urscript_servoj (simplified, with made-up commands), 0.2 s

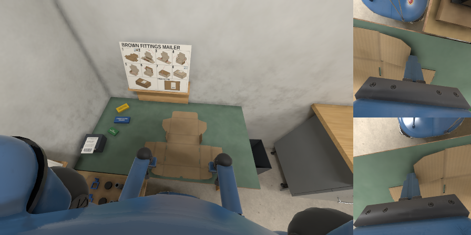R joints -6 -15 103 -1 -87 2, 335 -193 30, 0 -1 -100, -6 100 -1, 0. L joints -2 -19 106 -1 -86 6, 312 208 29, 0 1 -100, -6 100 1, 0. Torso joints 800. Base. Head 8 55. Camera 102 10 915, 57 8 -82, 14 -99 0
right: servoj([-0.0970, -0.2690, 1.7957, -0.0088, -1.5260, 0.0390])
right: rq_move(255)
left: servoj([-0.0424, -0.3350, 1.8433, -0.0113, -1.5049, 0.1001])
left: rq_move(255)
set_torso([0.800])
set_base([0.000, 0.000, 0.0000])
set_head([0.1408, 0.9604])

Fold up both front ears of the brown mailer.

right: servoj([-0.1028, -0.2720, 1.8404, 0.0010, -1.5680, 0.0423])
right: rq_move(254)
left: servoj([-0.0499, -0.3392, 1.8892, -0.0008, -1.5461, 0.1075])
set_base([0.000, 0.000, -0.0002])
set_head([0.1390, 0.9600])
